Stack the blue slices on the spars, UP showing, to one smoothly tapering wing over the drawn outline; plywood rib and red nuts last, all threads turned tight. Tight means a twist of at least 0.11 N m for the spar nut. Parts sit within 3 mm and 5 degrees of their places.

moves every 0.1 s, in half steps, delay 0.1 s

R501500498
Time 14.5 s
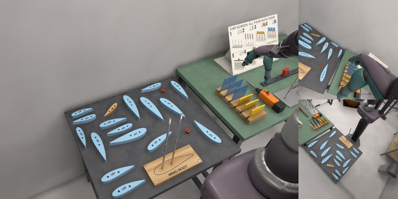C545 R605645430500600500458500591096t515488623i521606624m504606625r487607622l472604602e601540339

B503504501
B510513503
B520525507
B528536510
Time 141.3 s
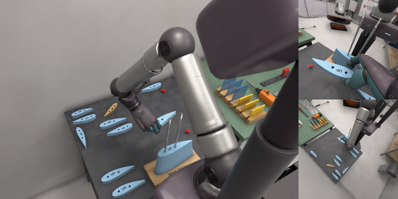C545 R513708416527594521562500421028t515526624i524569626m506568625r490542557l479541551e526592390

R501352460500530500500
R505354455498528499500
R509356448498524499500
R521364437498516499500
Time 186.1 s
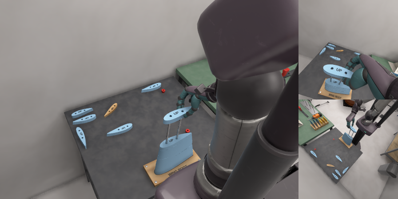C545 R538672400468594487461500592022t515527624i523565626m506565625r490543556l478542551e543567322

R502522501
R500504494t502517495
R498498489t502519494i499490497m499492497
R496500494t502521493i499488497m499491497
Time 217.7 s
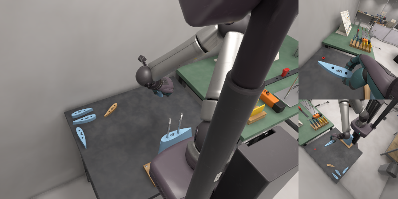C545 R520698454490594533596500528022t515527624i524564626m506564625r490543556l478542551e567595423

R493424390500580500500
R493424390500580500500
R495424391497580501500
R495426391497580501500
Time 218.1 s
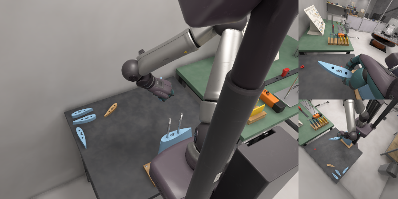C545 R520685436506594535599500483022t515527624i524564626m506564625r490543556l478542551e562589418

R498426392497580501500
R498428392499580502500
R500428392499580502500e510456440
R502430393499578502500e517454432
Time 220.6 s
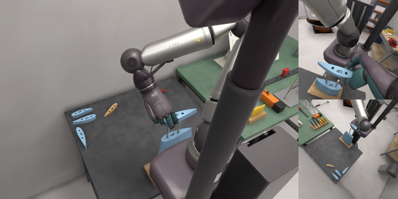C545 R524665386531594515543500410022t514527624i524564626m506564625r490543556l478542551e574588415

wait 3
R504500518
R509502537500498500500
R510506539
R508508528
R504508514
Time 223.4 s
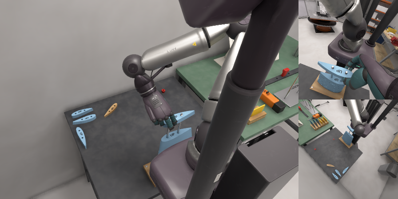C545 R525675392531594515544500410022t514528624i524564626m506564625r490543556l478542551e573593420

R501506498
hold
hold
hold
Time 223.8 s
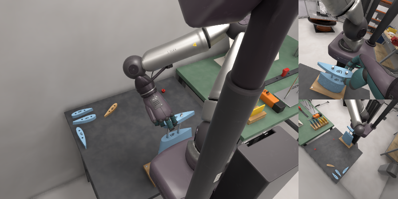C545 R525676392531594515544500410022t514527624i524564626m506564625r490543556l478542551e573594420

R501500498t503525492m500490497
hold
hold
R501512498t504523493i498486496m500488495
R503536499
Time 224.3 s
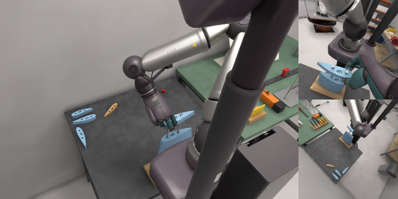C545 R525676392531594515544500410022t514528624i524564626m506564626r490543556l478542551e572594421

R503562499
R503582499
R501584498
R501574498
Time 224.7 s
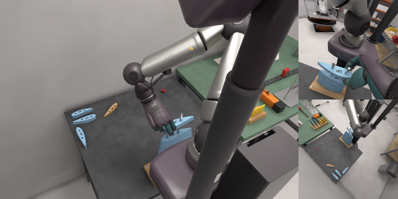C545 R525686392532594515544500410022t515527625i524564626m506564626r490543556l478542551e568599426

R501554498
R503534499
R503518499
R503508499
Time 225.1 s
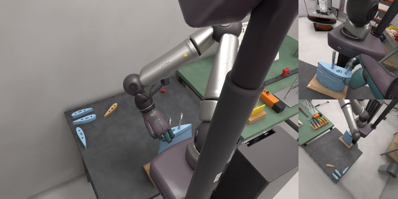C545 R525695392532594515544500410022t515527625i524564626m506564626r490543556l478542551e564602429

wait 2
Rt502518495i499490497m499492497
Rt500506499i500497499m500497499
R503498499t500499500i500501500m500501500
Rt500497500i499503500m500503500
Rt500495500i499505500m500505500
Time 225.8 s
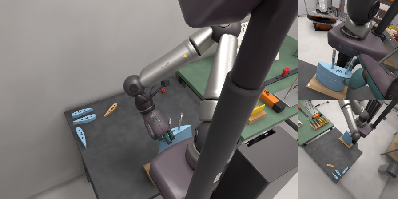C545 R525696392531594515544500410026t515525625i524566626m506565626r490543556l478542551e565602429

Rt500492499i500510499m500510499r500498504l500498504
Rt500495500i500507500m500507500l500499503
R501500498t500499500i500504500r500498507l501498506
R496496499i500499500r500499504l501500503
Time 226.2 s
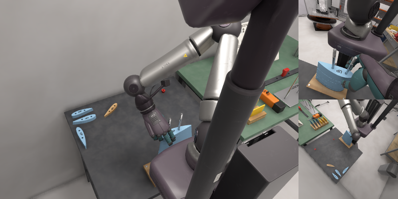C545 R525696392531594515544500410041t515519624i523574626m506574625r490541560l478540554e565602429

R474480502r500500504l500500503
R445462507r500500502l500500502
R409448520r500500502
R382442536r500500502e423508510
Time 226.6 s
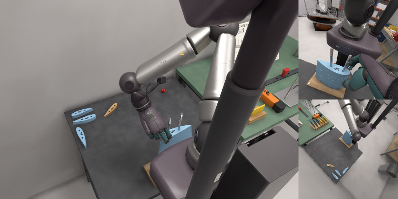C545 R517691394531594515544500410038t515520625i523573626m506574626r490541564l478540558e560601429

R366446554l500500501e411518514
R362452565r500499501e404528514
R363462574r500499501e399534510
R366470579e394540507
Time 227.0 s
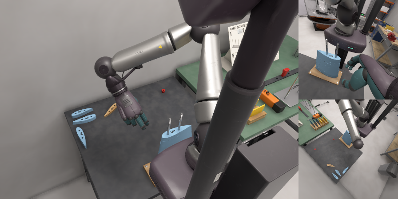C545 R494682404531594515544499410038t515520625i523573626m506574626r490540566l478540559e544605431

R368482586502498501500l501499501e391550505
R371494589
R374510593
R383524591502496501500e375556475
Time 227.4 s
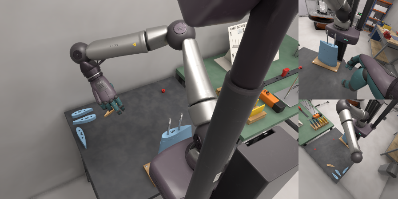C545 R471680419531594514544499410038t515520625i523573626m506574626r490540566l479539560e526614432

R399536582502484501500e370528446
R417542571502472501500e367502419
R430546563502458501500e365498400
R434556564503442503500e371520402
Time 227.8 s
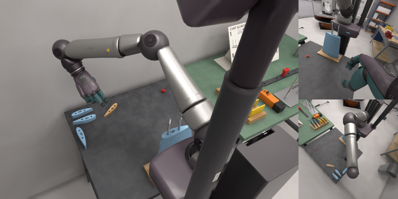C545 R455687432530594517554498416038t515520625i523573626m506574626r490540566l479539560e504618421

R434572564503430503500e386556417
R438590564503422503500e410578440
R447604558502418501500e432584456
R457614551502418501500
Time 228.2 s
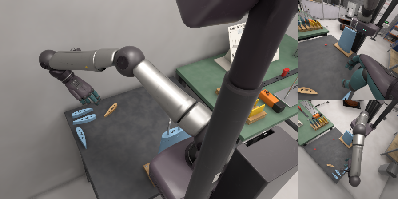C545 R444701443519594528583500445038t515520625i523573626m506574626r490540566l479539560e487628410

R464620543502418501500
R470624538502418501500
R476628534502418501500
R482630530502418501500
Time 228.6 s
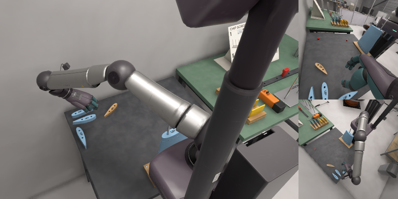C545 R437724451502594534600500494038t515520625i523573626m506574626r490540566l479539560e483637407

R486630523500422500500
R490620518500432500500
R493608515500446500500e492538493
R495586509499462502500
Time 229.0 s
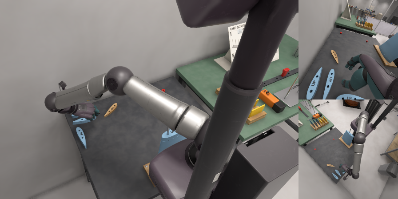C545 R434744454490594533595500530038t515520625i523573626m506574626r490540566l479539560e481643406

R498562506499478502500
R501534503500488500500
R501516503
R502504501
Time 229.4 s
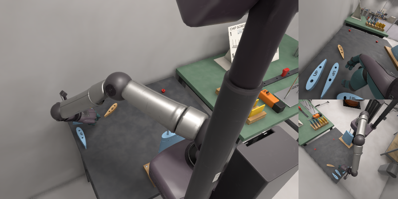C545 R433750454488594532593500537038t515520625i523573626m506574626r490540566l479539560e481647405

hold
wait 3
R504496499
hold
hold
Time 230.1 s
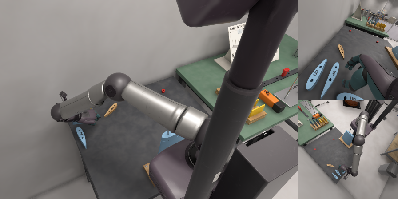C545 R433750454488594532593500538038t515520625i523573626m506574626r490540566l479539560e481647405

hold
hold
B495505500
B486514500
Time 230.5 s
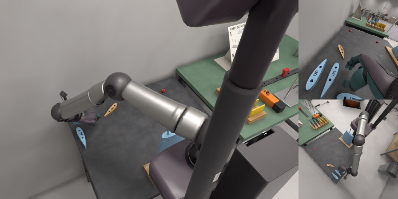C545 R433751453488594531593500538038t515520625i523573626m506574626r490540566l479539560e480647405

B475525500
B468533501
B466535501
B471529501
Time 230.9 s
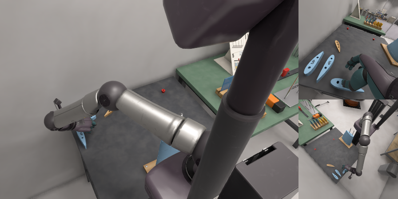C545 R428750436488594532593500538038t515520625i523573626m506574626r490540566l479539560e475647388

B482518500
hold
hold
hold
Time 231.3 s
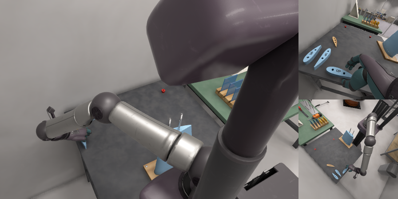C545 R427750431488594532593500538038t515520625i523573626m506574626r490540566l479539560e474647382

hold
hold
hold
hold
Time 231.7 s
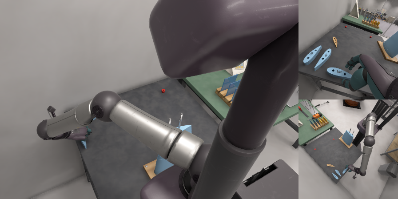C545 R426750431488594532593500538038t515520625i523573626m506574626r490540566l479539560e474647382

hold
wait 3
R511516504t500504499i500498499m500498499
R519536506t501511498i500494499m500495498r500501498l500501498
R519548506t500504499i500498499m500498499r500500499l500501500
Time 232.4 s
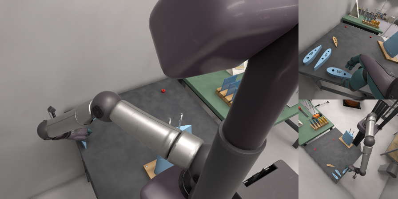C545 R428754431488594532593499538029t515526623i523569625m506571624r490540565l479539559e474649382

R511546504t501510498i500495499m500495499r500500498l500500498
R506534502t500496501i500502501m500500501r500500501l500500501
R503520499
R503508499
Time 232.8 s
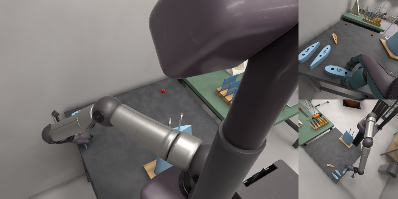C545 R429760432488594532593499538030t515525624i523570626m506570625r490540566l479539559e474654382

hold
hold
Rt500506500i500493500m500495500
Rt500512500i500487500m500488500
Ri500487500
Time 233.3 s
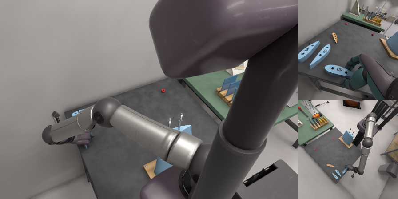C545 R429760432488594532593500538022t515528624i524565626m506565625r490540566l479539559e474655382

Rt500502499i500498499m500500499
Rt501510496i499497497m500499497r500500498l500500499
Rt502520493i498493496m499495496r500500497l501500497
R503494499t502522492i498490496m499492496
